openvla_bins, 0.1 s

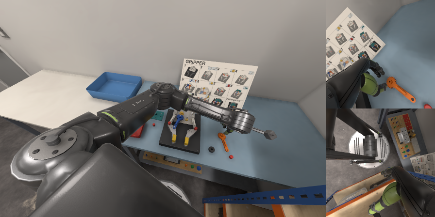R 201 613 354, 18 97 16, -23 -12 97, 96, tips 15 -12 123, 21 106 124, 4 106 125, -13 107 122, -28 104 102. L 330 112 570, 1 66 75, -50 65 -57, 23, tips 15 -28 124, 24 -66 126, 7 -65 125, -10 -40 66, -22 -39 60. Base. Head 33 49. Camera 1424, 0 -66 -76

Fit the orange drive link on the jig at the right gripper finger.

128 128 128 128 128 128 255 128 128 128 128 128 128 128 128 128 128 128 128 128 128 128 129 132 132 128 128 128 62 128 128 128 128 128 128 128 128 128 128 128 128 128 128 128 128 128 128 128 128
